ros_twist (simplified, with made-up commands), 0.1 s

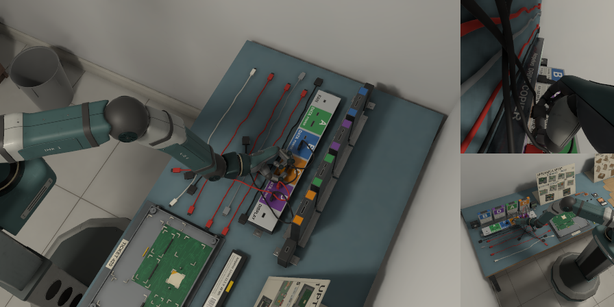R 504 -556 40, 4 -84 -54, 97 -10 22, 5, tips 9 34 104, 18 63 108, 7 45 63. Base. Camera -74 -805 1431, 35 28 -89, 50 -87 -7

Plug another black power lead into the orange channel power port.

twist: {linear: {x: -0.002, y: 0.001, z: -0.013}, angular: {x: 0.01, y: -0.03, z: -0.03}}
gripper: {position: 0.000}
thumb: {thumb_x: 0.000, thumb_y: 0.000, thumb_z: 0.000}
index: {index_x: 0.000, index_y: 0.000, index_z: 0.000}
middle: {middle_x: 0.000, middle_y: 0.000, middle_z: 0.000}
cmd_vel: {linear: {x: 0.000, y: 0.000}, angular: {z: 0.00}}
